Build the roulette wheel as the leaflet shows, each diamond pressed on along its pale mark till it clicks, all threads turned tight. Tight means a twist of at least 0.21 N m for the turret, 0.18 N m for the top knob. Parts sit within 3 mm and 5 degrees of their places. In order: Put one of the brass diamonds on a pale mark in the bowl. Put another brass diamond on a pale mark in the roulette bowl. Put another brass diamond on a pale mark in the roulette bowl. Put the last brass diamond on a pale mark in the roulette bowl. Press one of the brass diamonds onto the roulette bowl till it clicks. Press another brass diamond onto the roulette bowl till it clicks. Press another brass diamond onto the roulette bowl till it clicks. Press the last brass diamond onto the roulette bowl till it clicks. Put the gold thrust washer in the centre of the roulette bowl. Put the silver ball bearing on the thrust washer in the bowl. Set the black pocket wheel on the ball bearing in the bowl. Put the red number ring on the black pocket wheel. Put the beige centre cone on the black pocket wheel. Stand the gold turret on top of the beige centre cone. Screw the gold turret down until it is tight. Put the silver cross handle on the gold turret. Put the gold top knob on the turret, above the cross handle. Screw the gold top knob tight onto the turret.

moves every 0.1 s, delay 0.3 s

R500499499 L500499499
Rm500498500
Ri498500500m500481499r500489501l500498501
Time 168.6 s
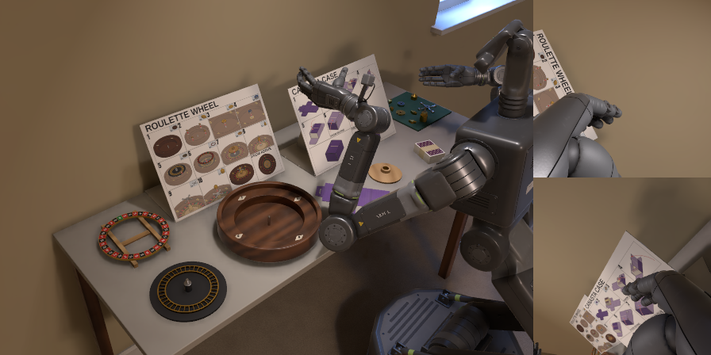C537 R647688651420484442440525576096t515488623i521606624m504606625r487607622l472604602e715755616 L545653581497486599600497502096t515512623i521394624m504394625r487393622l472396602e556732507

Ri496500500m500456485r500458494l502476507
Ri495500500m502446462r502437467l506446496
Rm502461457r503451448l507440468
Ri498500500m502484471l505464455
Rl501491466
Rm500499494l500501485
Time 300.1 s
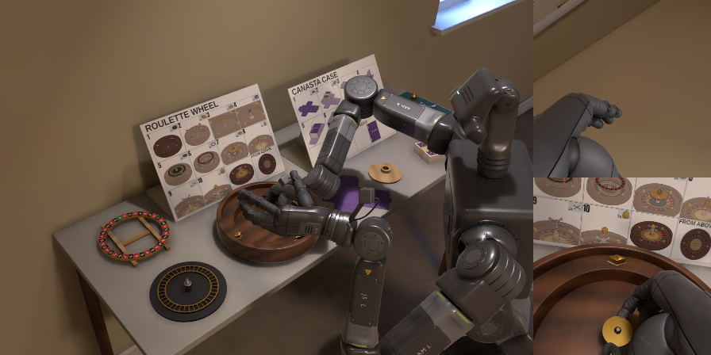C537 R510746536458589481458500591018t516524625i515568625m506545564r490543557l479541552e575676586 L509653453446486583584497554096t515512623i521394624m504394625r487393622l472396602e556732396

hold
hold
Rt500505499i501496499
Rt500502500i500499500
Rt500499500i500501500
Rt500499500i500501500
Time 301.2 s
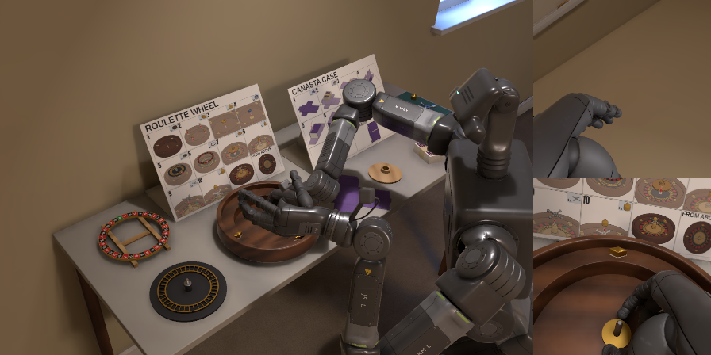C537 R510750536458589481458500591021t516522625i515571625m506545564r490543557l479541552e574678586 L509653453446486583584497554096t515512623i521394624m504394625r487393622l472396602e556732396

Rm500500506r500499503
Rl500500502
Rm500500502r500500502
R501497500l500500502
R501490501r500500502l500500502
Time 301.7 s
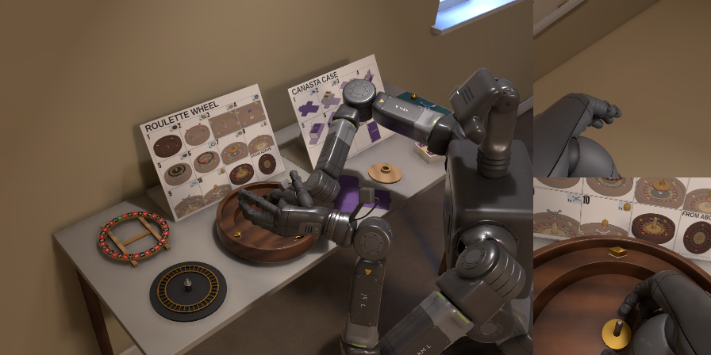C537 R510750536458589481458500591029t516516625i515577626m506543573r490541562l478540556e574678586 L509653453446486583584497554096t515512623i521394624m504394625r487393622l472396602e556732396

R503483501r500500502
R510479504
R517480507r500499501l501499501
R518484508r500499501
R515488507
hold
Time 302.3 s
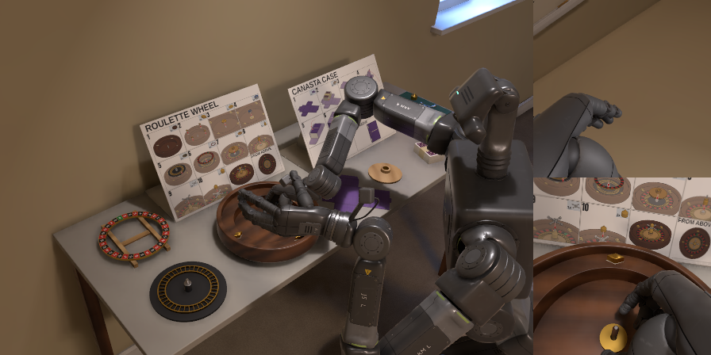C537 R511745536458589481458500591029t516516625i515577626m506543574r490541565l478540559e576676587 L509653453446486583584497554096t515512623i521394624m504394625r487393622l472396602e556732396

hold
R501499500
hold
hold
R507493507500502500500t500503500i500497500
R513486515500503500500t500508499i501492499m500500499r500500499l500500499
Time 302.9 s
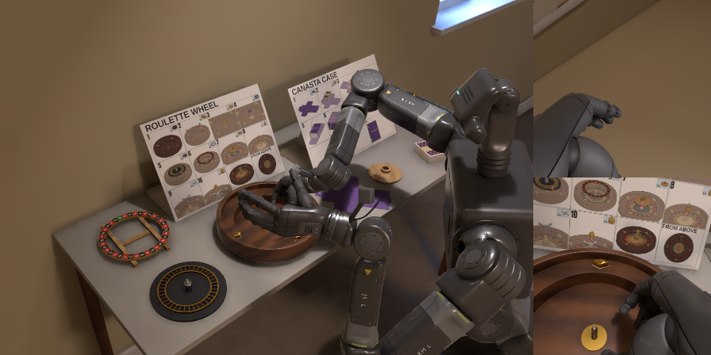C537 R516740539458589481458500591029t516516625i515577626m506543574r490540566l479539560e580673591 L509653453446486583584497554096t515512623i521394624m504394625r487393622l472396602e556732396

R521478526500505500500t499503500i500497500m500500501r499500500l501500500e524486518
R527473533500505500500t499499500i499502500r500500501l500500501
R530469537500506500500i499504500r500500501l500500501
R532468539500507500500t500498500
R532468539500507500500
